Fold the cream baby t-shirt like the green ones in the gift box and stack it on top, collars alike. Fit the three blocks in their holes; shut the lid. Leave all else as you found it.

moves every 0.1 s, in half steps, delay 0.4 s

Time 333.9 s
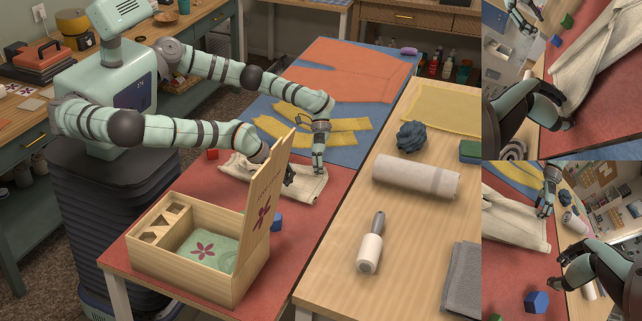C536 R518724533508599488594496535032t513517605i518562605m503562605e429658503 L554749584513599491518507598034t512484604i518437605m503437606e502706660

L497500499500500500500
Li500504500m500506500
Lt501495500i500505500m500506500
Lt501495500m500506500
Lt501495500i500505500m500506500
Lt501494500i500505500m500506500
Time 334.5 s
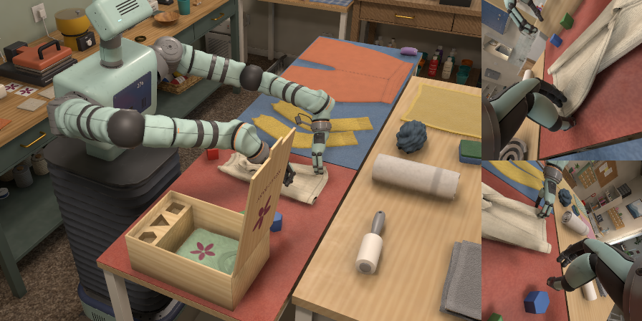C536 R519724533508599488594497535032t513517605i518562605m503562605e429658503 L555749584513599491518506598028t512482605i518440605m503442606e503706659

Lt501494500i500505500m500506500
Lt501493500i500505500m500506500
Lt501493499i500505500m500506499
Lt501492499i500505500m500506499
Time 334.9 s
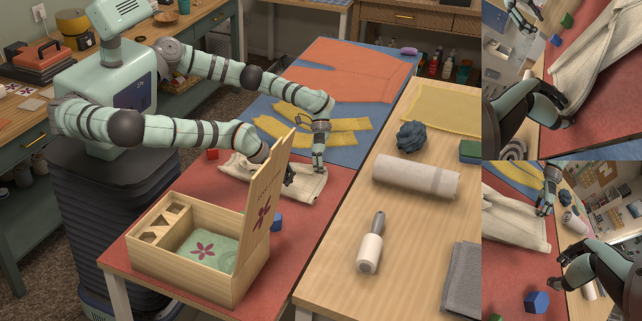C536 R519724533508599488594497535032t513517605i518562605m503562605e429658503 L555749584513599491518506598020t512480605i518445605m503449606e503706659

Lt501493500i500506500m500506500
L496500502t500494500i500506500m500505500
Lt500495500i500506500
Lt500494499i500507498
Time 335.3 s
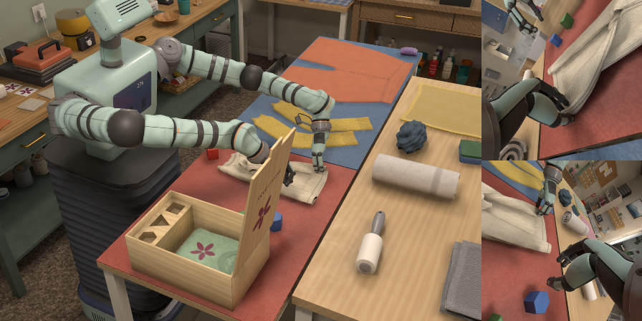C536 R519724533508599488594497535032t513517605i518562605m503562605e429658503 L555749583513599491518506598009t512475605i518450606m503456605e503706659

Lt500493499i500507498
hold
Lt501490497i499507498m501505498
Lt502483493i498512495m501508496
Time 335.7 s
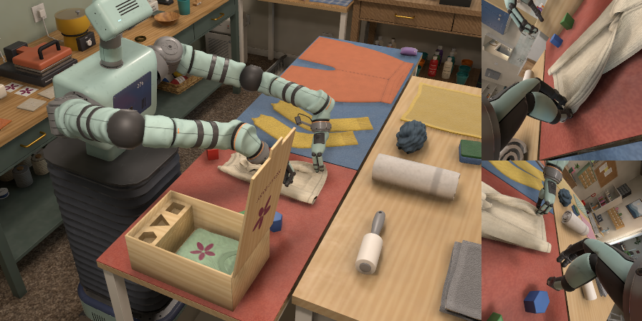C536 R519724533508599488594496535032t513517605i518562605m503562605e429658503 L554749583513599491518507598000t513470605i518455606m503460606e502706659

Lt502477491i497515493m502510495
Lt502478491
Lm502507496
hold
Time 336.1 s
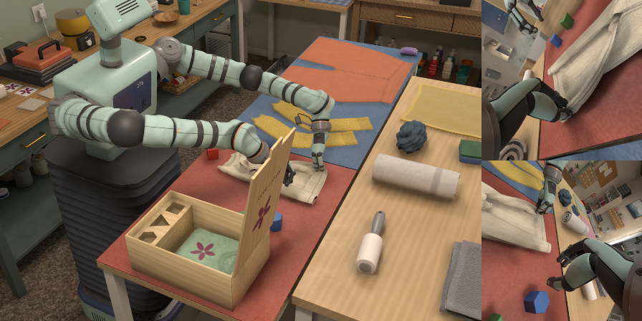C536 R519724533508599488594496535032t513517605i518562605m503562605e429658503 L554749583513599491518507598000t513469605i519458605m502460606e502706660

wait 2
L497492499502502499500
L499484498503504496500
L498478496503506496500
L495474496503506496500t501484494i497511495m501506497
L495474494502506495500t501488496i498508497m501504498
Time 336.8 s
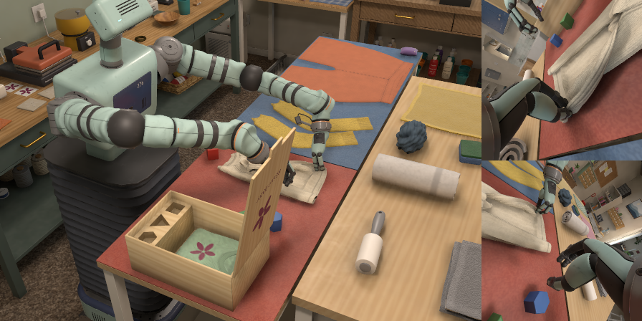C536 R519724533508599488594496535032t513517605i518562605m503562605e429658503 L554749583513599491518507598000t513468605i519459605m503461606e503706659

L495474491503508494500
L494476488507508492500
L491480482508510489500
L491482478508510489500
